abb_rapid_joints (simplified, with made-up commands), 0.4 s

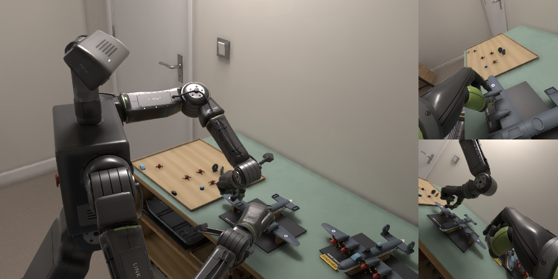R joints 3 51 -19 126 64 -25 -14, 440 -136 159, 45 47 -76, 55 53 65, 0, tips 21 44 80, 18 48 124, 6 44 74, -10 40 66, -22 38 59. L joints 94 2 -122 80 89 -103 -169, 477 115 92, 25 19 -95, 35 -93 -10, 5, tips 16 -32 124, 16 -59 126, 7 -44 64, -10 -42 58, -22 -41 52. Torso joints 459. Base. Camera -28 -1123 969, 28 85 -45, 95 -31 1
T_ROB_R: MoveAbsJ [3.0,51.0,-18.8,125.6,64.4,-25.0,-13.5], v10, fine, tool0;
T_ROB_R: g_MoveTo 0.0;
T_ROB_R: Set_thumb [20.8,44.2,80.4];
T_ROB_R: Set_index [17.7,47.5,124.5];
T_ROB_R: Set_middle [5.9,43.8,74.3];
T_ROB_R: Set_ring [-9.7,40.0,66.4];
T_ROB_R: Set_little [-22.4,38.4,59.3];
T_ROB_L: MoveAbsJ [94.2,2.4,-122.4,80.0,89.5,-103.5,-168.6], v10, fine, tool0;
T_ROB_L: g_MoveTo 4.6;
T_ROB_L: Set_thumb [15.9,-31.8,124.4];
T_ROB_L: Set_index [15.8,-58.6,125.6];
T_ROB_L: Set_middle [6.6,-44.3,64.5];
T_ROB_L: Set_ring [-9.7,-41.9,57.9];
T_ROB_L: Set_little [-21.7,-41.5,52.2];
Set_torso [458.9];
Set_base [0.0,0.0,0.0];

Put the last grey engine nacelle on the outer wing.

T_ROB_R: MoveAbsJ [2.9,51.1,-18.9,125.5,64.5,-24.8,-13.7], v10, fine, tool0;
T_ROB_R: Set_thumb [20.7,44.3,80.5];
T_ROB_R: Set_index [17.1,47.4,124.6];
T_ROB_R: Set_middle [6.1,43.9,75.1];
T_ROB_R: Set_ring [-9.7,40.0,66.3];
T_ROB_R: Set_little [-22.4,38.4,59.2];
T_ROB_L: MoveAbsJ [91.7,2.2,-121.7,79.2,86.8,-103.6,-168.8], v40, fine, tool0;
T_ROB_L: g_MoveTo 0.0;
T_ROB_L: Set_thumb [16.3,-39.0,122.7];
T_ROB_L: Set_index [16.8,-51.8,123.4];
T_ROB_L: Set_middle [6.5,-44.2,64.3];
T_ROB_L: Set_ring [-9.7,-42.0,57.8];
T_ROB_L: Set_little [-21.3,-41.0,52.3];
Set_torso [459.9];
Set_base [0.0,-0.1,0.0];
